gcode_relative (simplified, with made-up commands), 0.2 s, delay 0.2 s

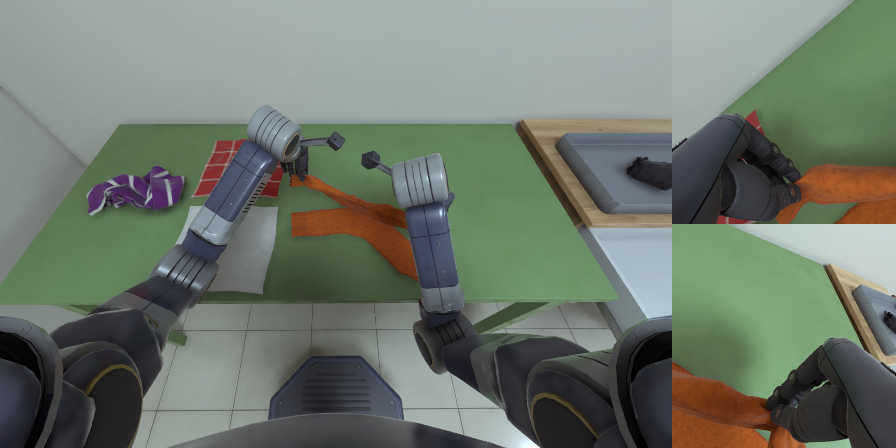R 455 -177 933, 0 0 -100, 77 -64 0, 0, tips 13 42 124, 22 48 125, 5 52 126, -12 47 122, -28 49 109. L 579 88 933, 0 0 -100, -100 0 0, 0, tips 15 -38 125, 22 -52 126, 4 -50 125, -13 -47 122, -28 -49 110. Base. Head 0 56. Camera 104 4 1411, 56 0 -83, 0 -100 0

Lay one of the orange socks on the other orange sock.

T1 G91 G1 X0.6 Y-0.9 Z-0.5
T2 G91 G1 X0.7 Y-0.9 Z-0.3
M100 (base) 0.5 -1.0 0.0
